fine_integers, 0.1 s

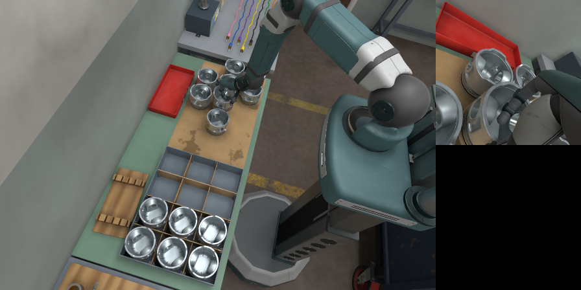R 457 -320 117, -6 -4 -100, 82 -57 -3, 59, tips 16 9 125, 20 48 120, 3 117 123. Base. Camera 391 491 1069, 3 -51 -86, -96 -27 12
45709,-31970,11735,27731,14567,-1167,5859,1647,913,12484,2015,4842,11988,320,11702,12259,0,0,0

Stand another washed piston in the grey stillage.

45760,-31889,17343,27697,14521,-1179,4371,1570,3374,12162,1998,4872,11934,477,9373,12646,-5,0,-1
